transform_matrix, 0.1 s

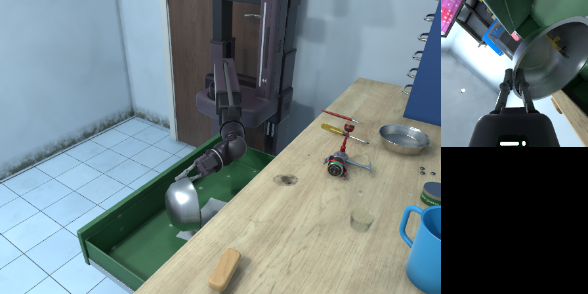R 750 339 802, 93 -30 -20, 7 68 -73, 4. Camera 1321 876 1395, -69 -49 -53, -58 82 0
matrix: -0.355 0.066 0.933 0.750 -0.669 0.679 -0.303 0.339 -0.653 -0.731 -0.197 0.802; gripper: 0.004

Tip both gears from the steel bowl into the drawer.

matrix: -0.349 0.087 0.933 0.745 -0.730 0.599 -0.329 0.348 -0.588 -0.796 -0.145 0.812; gripper: 0.000
